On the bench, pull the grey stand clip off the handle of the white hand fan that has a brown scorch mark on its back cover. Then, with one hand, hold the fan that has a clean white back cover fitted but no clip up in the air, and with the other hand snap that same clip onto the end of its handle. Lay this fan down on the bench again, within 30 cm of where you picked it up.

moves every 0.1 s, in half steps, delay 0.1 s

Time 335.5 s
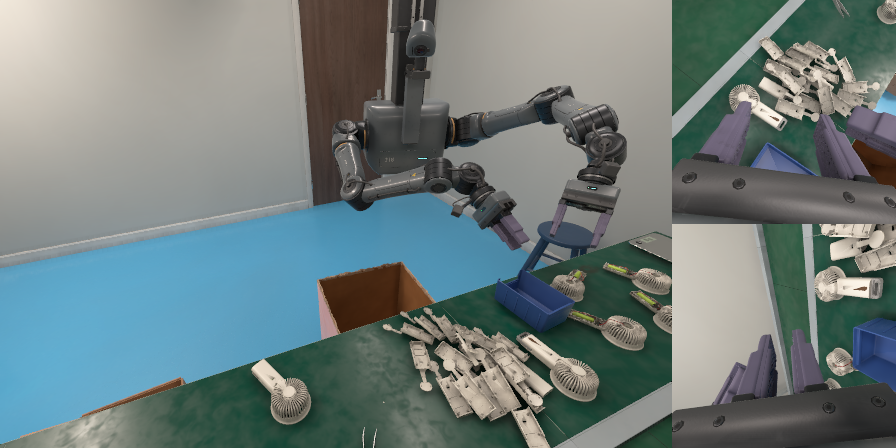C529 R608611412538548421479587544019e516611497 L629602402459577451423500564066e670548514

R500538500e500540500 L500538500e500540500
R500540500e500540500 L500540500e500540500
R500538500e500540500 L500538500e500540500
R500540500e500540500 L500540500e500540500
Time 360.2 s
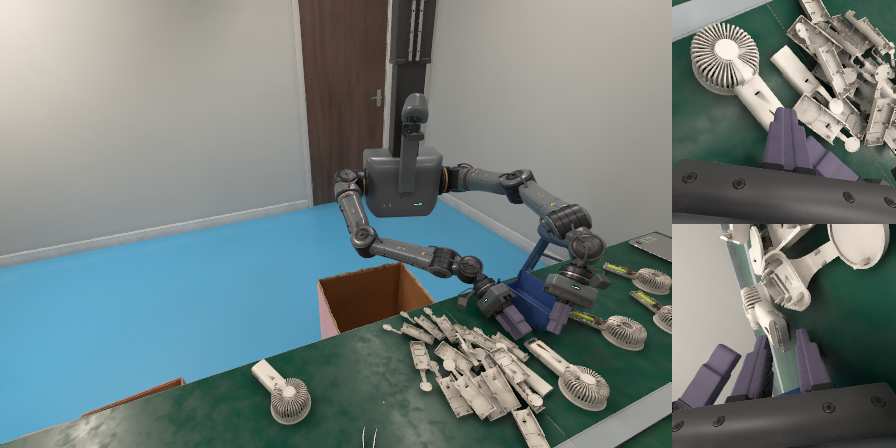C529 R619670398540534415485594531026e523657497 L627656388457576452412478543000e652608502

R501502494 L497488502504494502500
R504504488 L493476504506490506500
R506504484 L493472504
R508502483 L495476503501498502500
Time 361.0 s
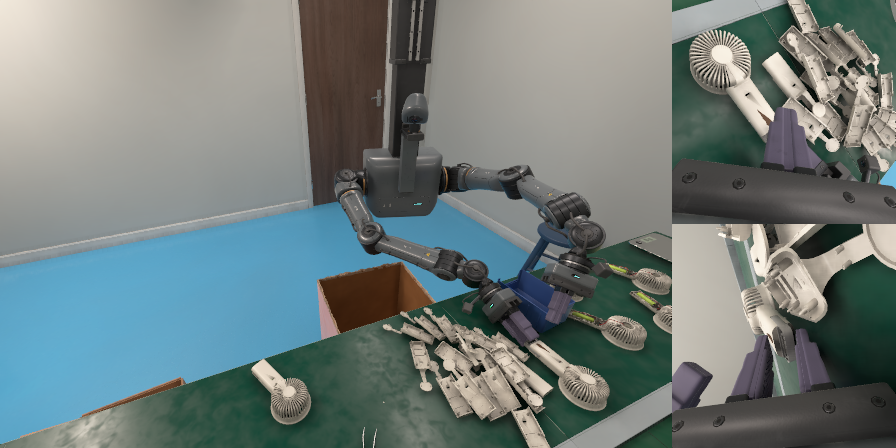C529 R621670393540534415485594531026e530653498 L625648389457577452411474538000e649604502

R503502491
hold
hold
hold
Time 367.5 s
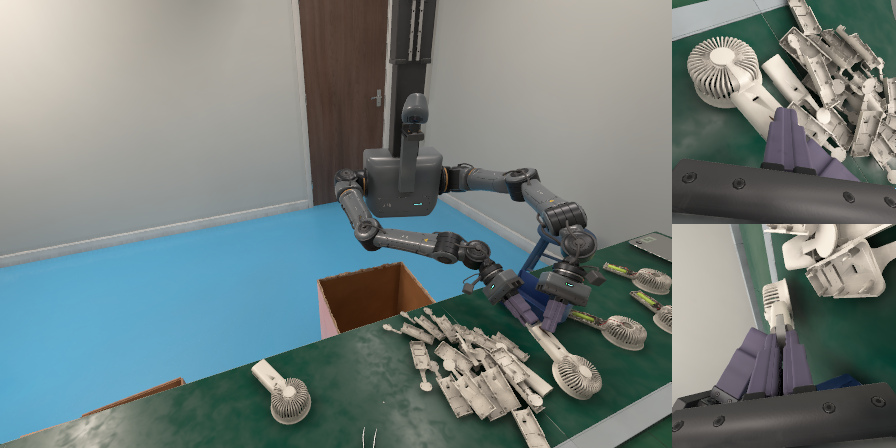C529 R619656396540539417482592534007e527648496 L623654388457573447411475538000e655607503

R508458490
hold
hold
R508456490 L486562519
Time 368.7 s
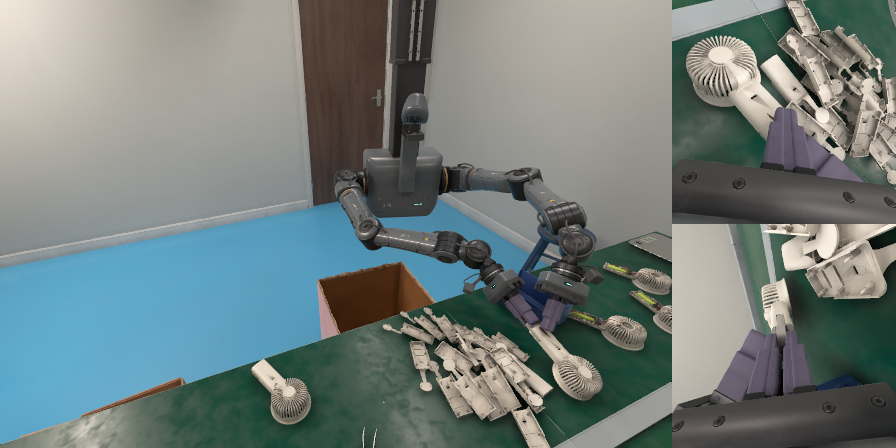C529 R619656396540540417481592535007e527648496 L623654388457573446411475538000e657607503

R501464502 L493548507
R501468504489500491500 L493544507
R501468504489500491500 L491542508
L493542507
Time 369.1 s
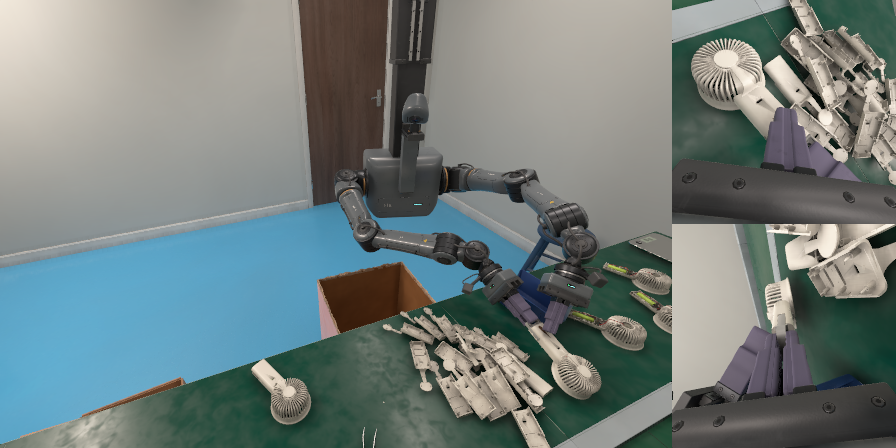C529 R619656397540535415483594531007e524650496 L624654386457574448411475538000e652608502

R503468501
L494542509
hold
R503472501
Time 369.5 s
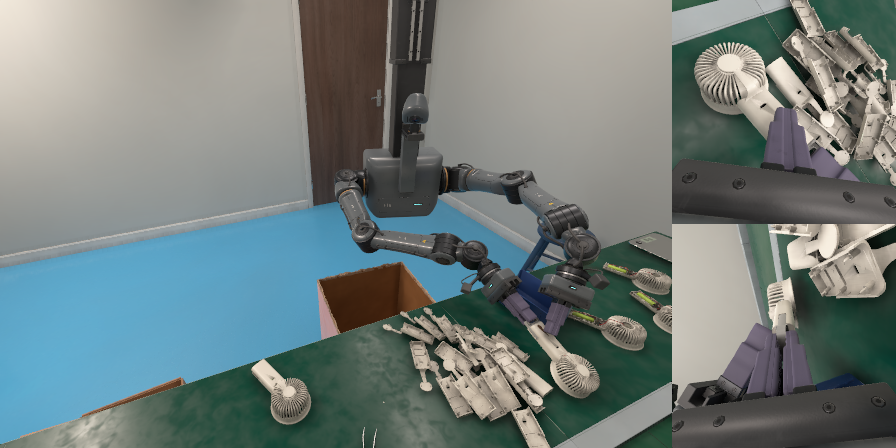C529 R619656397540535415484594531007e524650496 L624654386457574448411475538000e651609501

hold
hold
R503476501494500494500 L493532512508502497500
R503482501495500496500 L494524509506502498500
R500486500498500497500 L496516505503500501500
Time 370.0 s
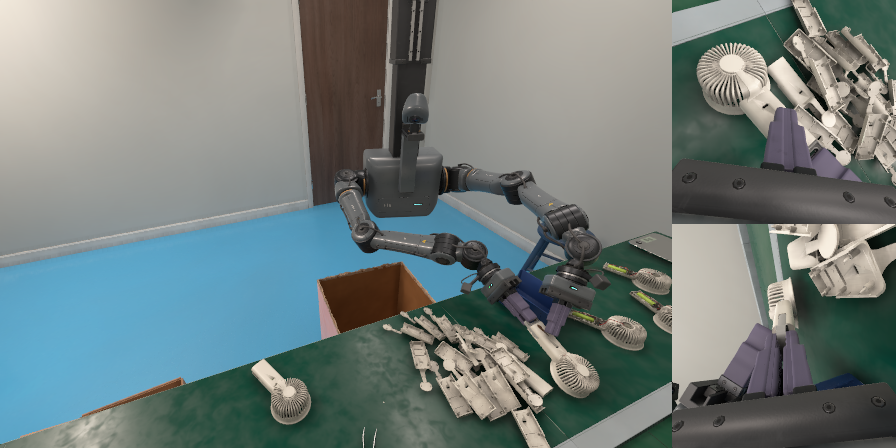C529 R618656397540535415484594530007e524650496 L624654386457574448411475538000e650609501

R500492500499500498500 L497510502502500499500
R500498500 L498504501502500499500
R500500500500500500500 L500500500
R499502498 L500498500500500500500
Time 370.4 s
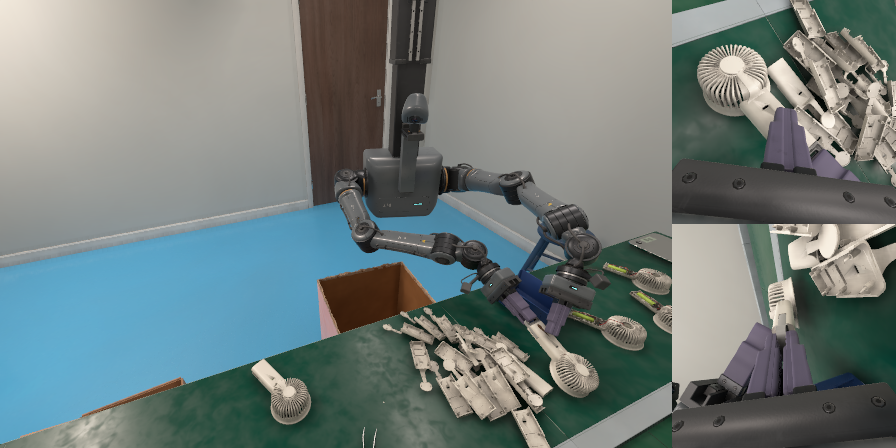C529 R618655397541535415484594531007e524650496 L624654385457574448411475538000e650609501

hold
hold
hold
hold
hold
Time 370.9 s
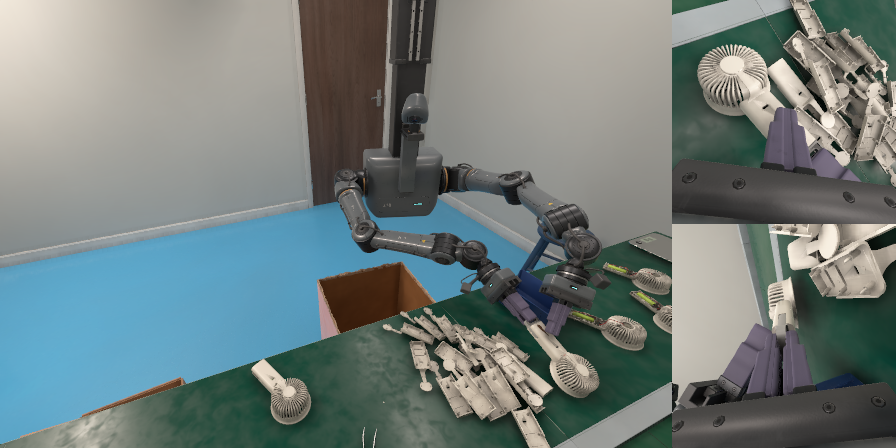C529 R618656397541535415484594531007e524650496 L624654385457574448411475538000e650609501

R500500500500500500512 L503496493497500499500
L504492488493498497500
L505492482491496494500
R498502501499500498500 L507492478489496495500
R498508504 L507498478487496494500
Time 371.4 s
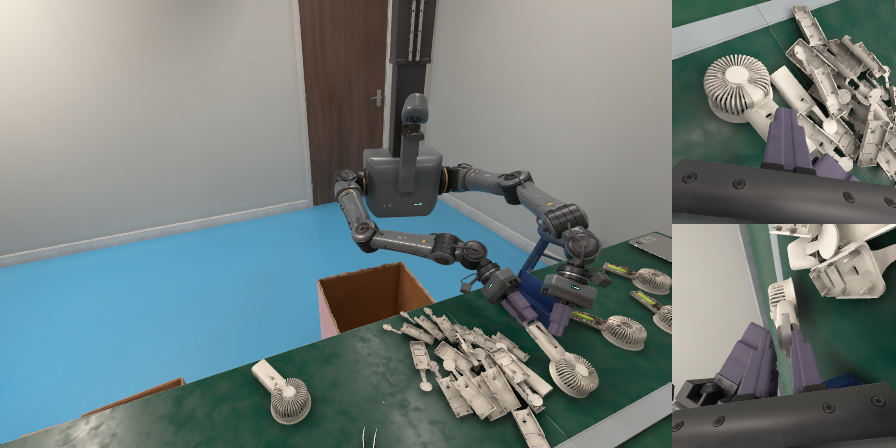C529 R618655397541534415484594530019e524650496 L625652382461572443409480537000e649609501

R496516505502500499500 L509500477487494494500
R497522507506500501500 L509502477487494494500
R497528507507500503500 L508502476487496494500
R497532507507500503500 L508502476487496494500
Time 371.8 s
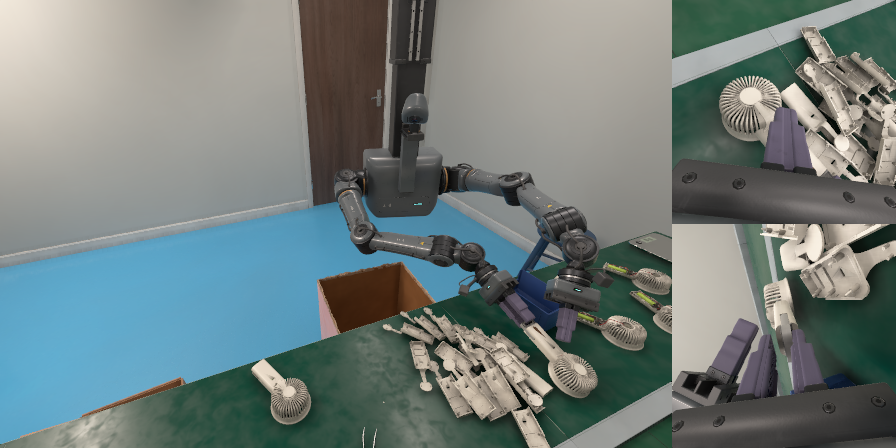C529 R618659398541536416484593532019e523652496 L627653378466568435407487535000e650611501

R496534508507500503500 L509502477487494494500
R497534507507500503500 L509504477487494494500
R499534506507500503500 L509508477488496493500
R499526503507500503500e498498501 L506512480488496493500
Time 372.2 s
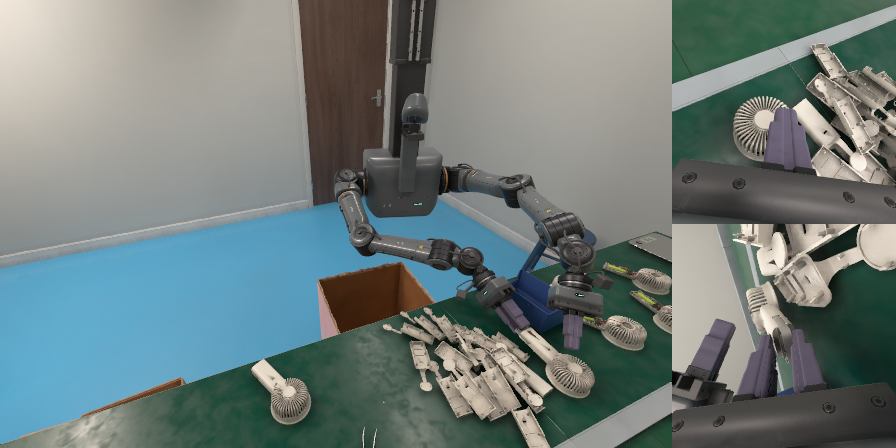C529 R617667400540541418482591537019e523655497 L629653372471563428406495533000e650613500

R498520501e502496499 L505514482489496495500
R498510501501500502500e500502500 L504518488493498497500
R499508503 L502522496
R497502507 L502520499
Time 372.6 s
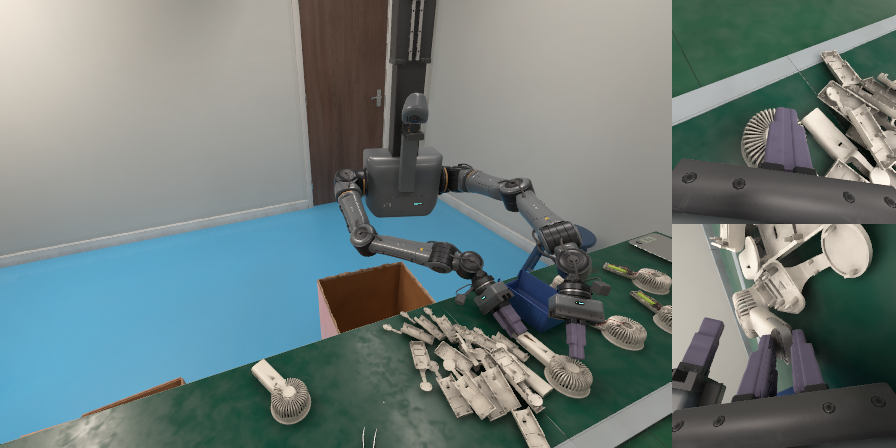C529 R617671400539544419481590539019e523655497 L630657369475559423405500531000e651616499

R493500512 L500516500
R489496517 L500514500
R489490519501498502500 L500512500
R485482522500490519500 L500510500
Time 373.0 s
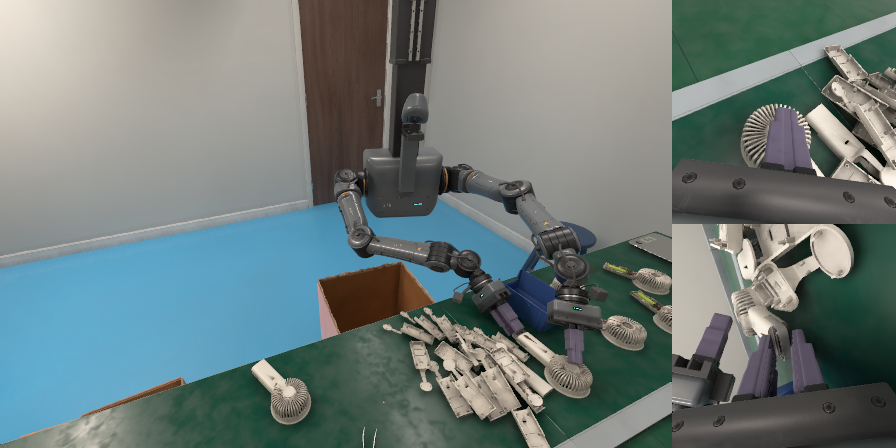C529 R615670403539544419480590539019e519657496 L630660369475559423405500531000e651618499

R485476522498476540513 L500506500
R486474514489460560500 L502504499
R487478506480450575526 L502506499
R494486502475444581500 L500510500
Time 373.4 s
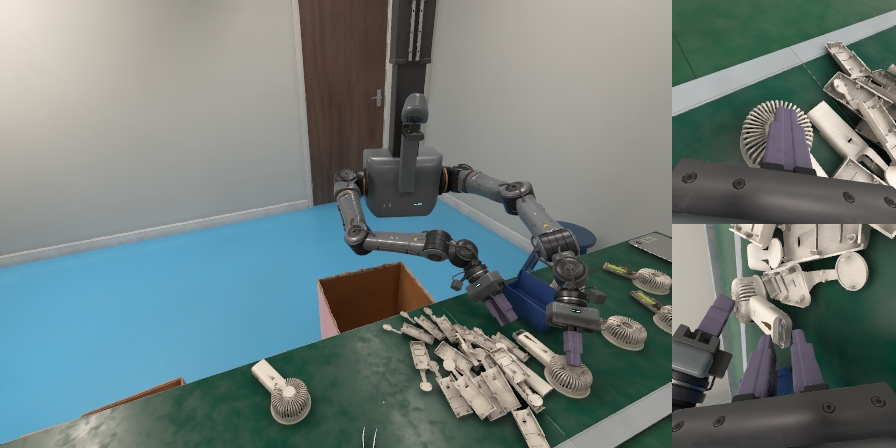C529 R612665407540553425443578525028e518646494 L630662369475559423405500531000e652618499

R498494501472442581500 L499512503500500500500
R504502502470442577500 L501514504
R507508503471446572500
R510514501476456561500 L498516504
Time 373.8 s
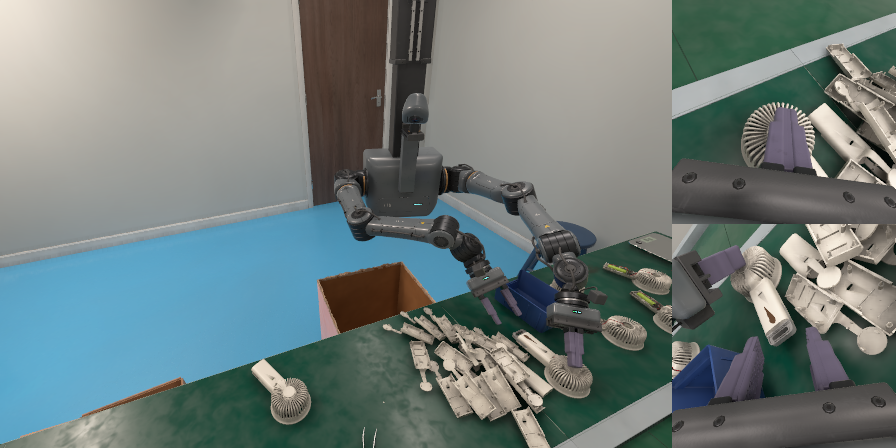C529 R612664407537560429407530478045e521631493 L630662369475558422405500531000e653618500

R511514498480470546500
R508510502489484524500
R502504503497496507500
hold
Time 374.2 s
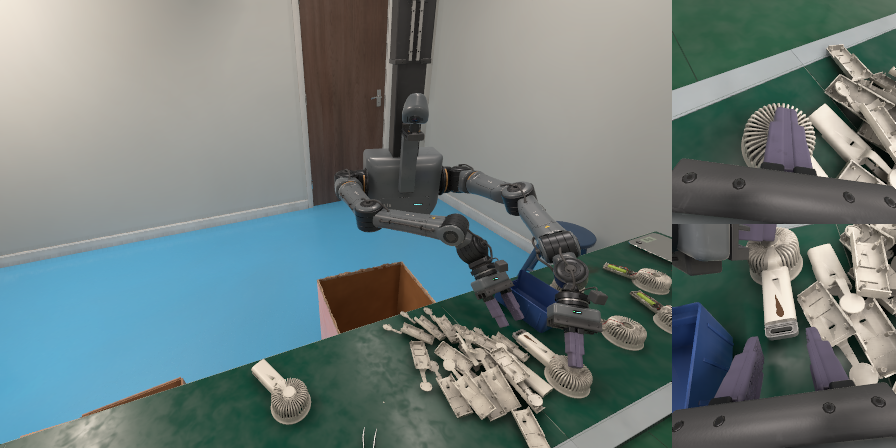C529 R614667406533561428409500458045e525628494 L630662368475558422405500531000e652618499

R498500504500500500500
hold
R499502503
hold
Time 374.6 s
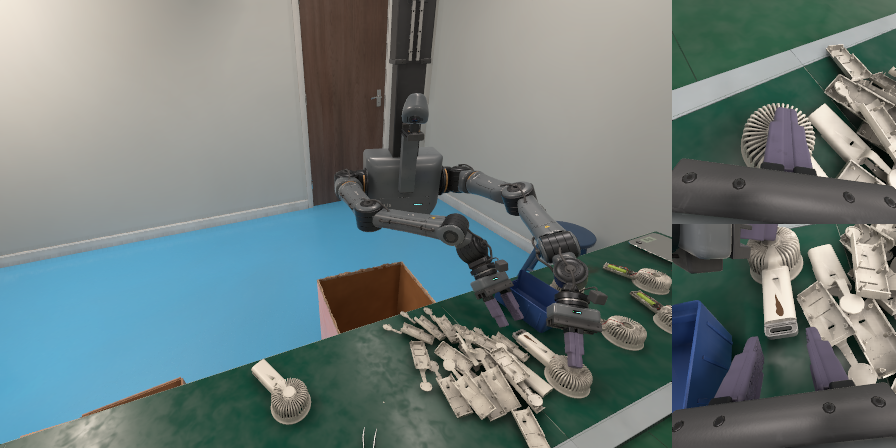C529 R614666406533561428409500458045e525628494 L630662368475557422405500531000e652618500

hold
R501502504
R500504507
hold
hold
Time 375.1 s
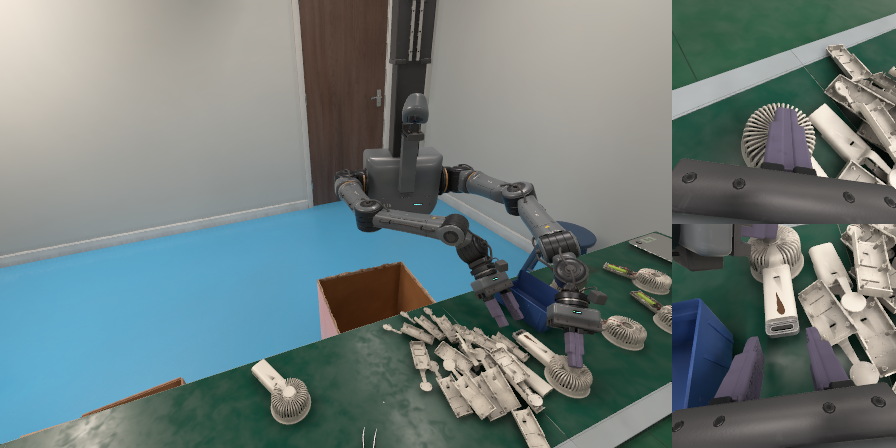C529 R614667407533561428409500458045e525628494 L630662368475557422405500531000e652618500

hold
R507510488
R512518475502502499500
R514518474 L499518506
R511514481500502500500
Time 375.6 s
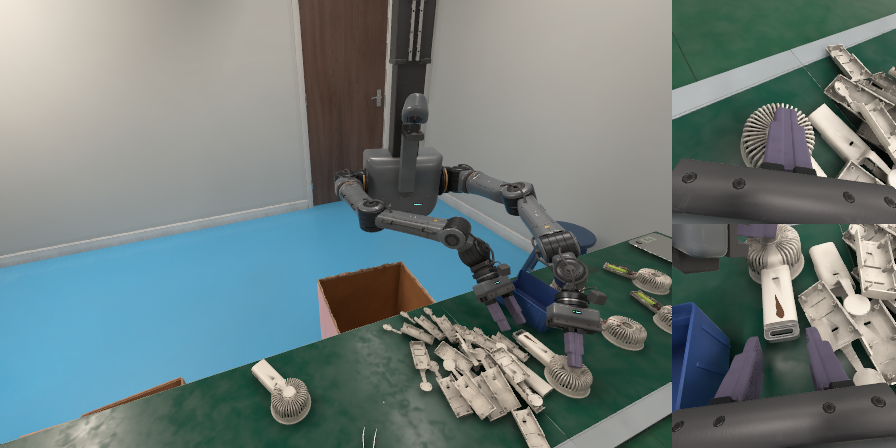C529 R616669403533562428409500459045e531629495 L630662368475557422405500531000e653618500

R506508491 L497520507
R500504500
hold
R497502502500500500460
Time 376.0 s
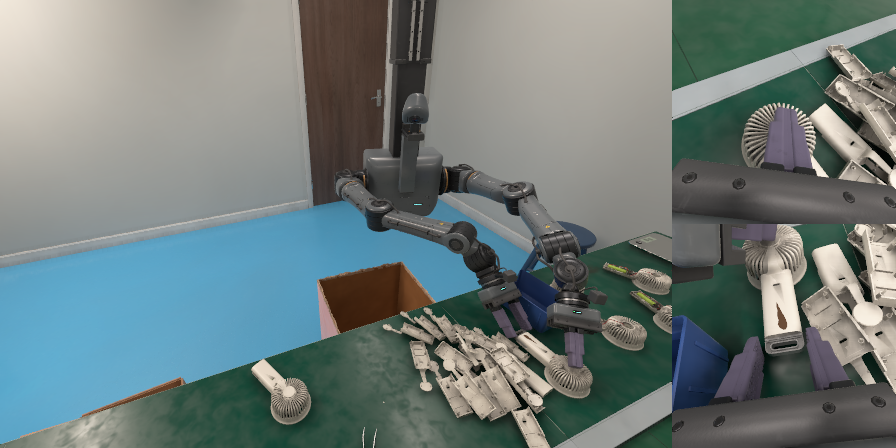C529 R617670401532562428409500459045e534629496 L630662368475557422405500531000e653618500

R498502504500500500460 L499520506
R499502506500500500460
hold
R499502503501500502460
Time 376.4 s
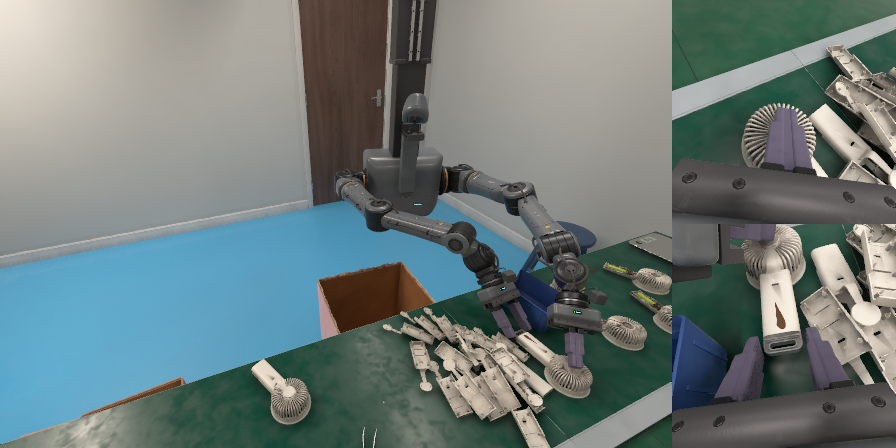C529 R617670401532561428409500459039e534629496 L630662368475557422405500531000e653618500

R499502503501500502490
R499502503500500500490
R499502503500500500490
hold
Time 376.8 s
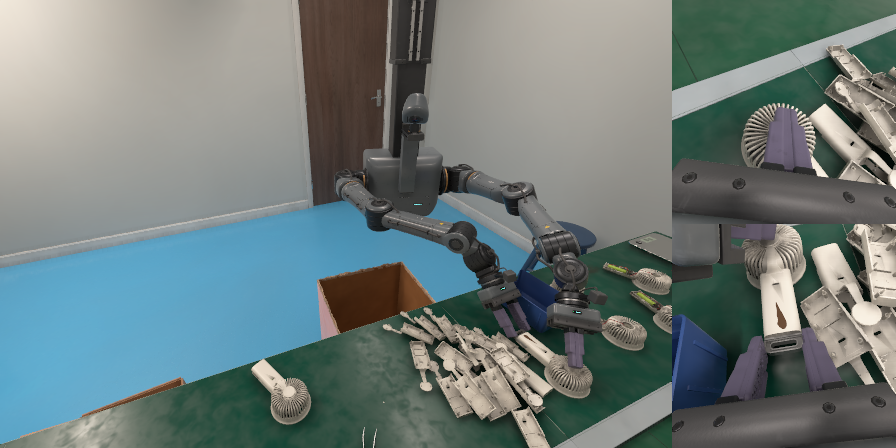C529 R617670401532562428409500459038e534629496 L630662368475557422405500531000e653618500

hold
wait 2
R497502507
R495502511
R494502516
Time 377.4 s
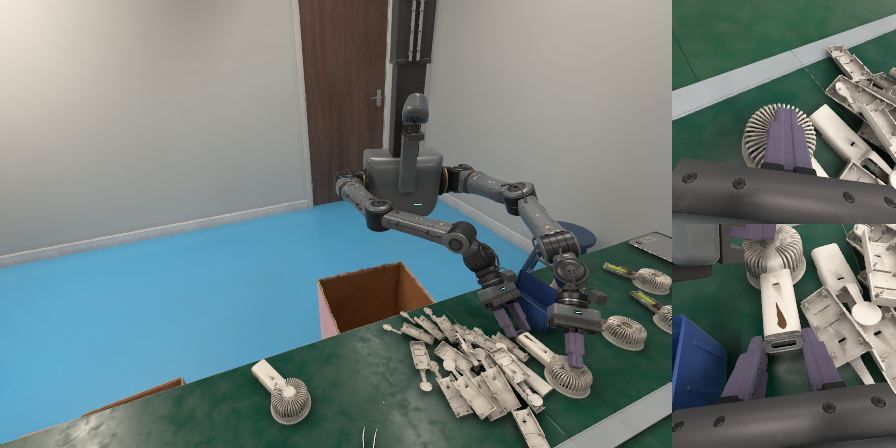C529 R617670401532562428409500459038e533629496 L630662368475557422405500531000e653619500

R490502521
R492502517
hold
hold
